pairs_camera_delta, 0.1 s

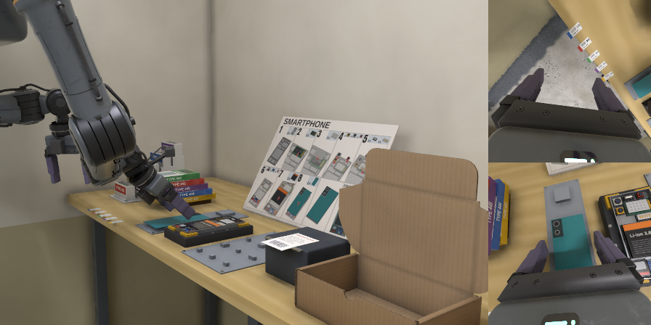R -167 119 1327, 58 64 51, 57 13 -81, 89. L -464 43 1387, 8 97 25, 96 0 -29, 94. Base. Camera 1180, 0 -99 -15

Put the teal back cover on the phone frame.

R: position x=-1 y=+8 z=+2 rotation rx=+0.0 ry=-0.3 rz=+0.0 | L: position x=+0 y=+0 z=+0 | base forward=+0 left=+0 turn_left=+0.0
